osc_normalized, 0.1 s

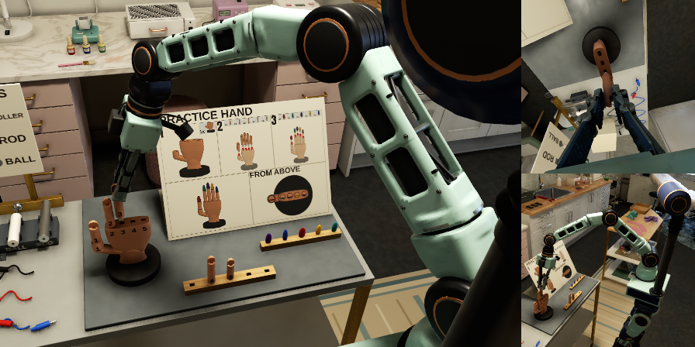R 539 413 247, 0 33 -94, -100 0 0, 16. Base. Camera -247 390 901, 74 -25 -63, -28 -96 5

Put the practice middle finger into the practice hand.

[0.000, 0.001, -0.025, 0.000, 0.000, 0.000, 1.00, 0.000, 0.000, 0.000]
